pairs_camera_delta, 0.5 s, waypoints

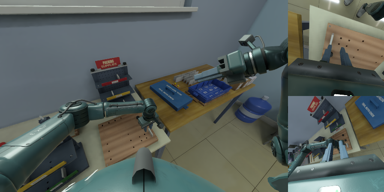R 209 -67 361, -61 17 77, 79 14 59, 20. L 25 204 611, 0 75 67, -86 33 -38, 28. Base. Head 0 42. Camera 641, 0 -74 -67

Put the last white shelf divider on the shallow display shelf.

R: position x=+0 y=+0 z=+0 rotation rx=+0.0 ry=+0.2 rz=+0.0 | L: position x=+0 y=+0 z=+0 rotation rx=+0.1 ry=+0.0 rz=-0.1 | base forward=+7 left=-1 turn_left=-2.9
